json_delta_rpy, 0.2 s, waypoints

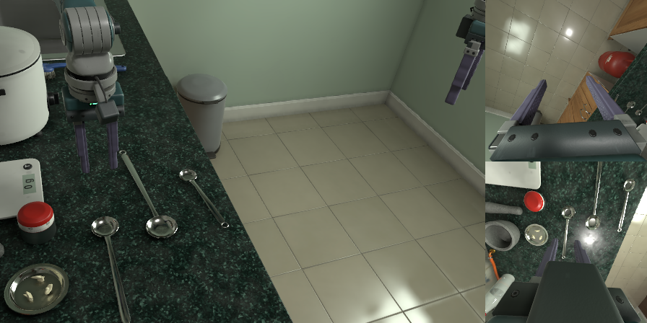R 333 -371 213, 0 0 -100, -1 100 0, 32. L 389 297 318, 6 -1 -100, 52 -85 4, 80. Camera 932 -430 720, -68 37 -63, 37 92 13

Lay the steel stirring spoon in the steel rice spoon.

{"right": {"position": {"x": 4.8, "y": -4.1, "z": -4.0}, "rotation": {"roll": -0.4, "pitch": -0.1, "yaw": -0.3}}, "left": {"position": {"x": 0.1, "y": 0.1, "z": 0.1}}}
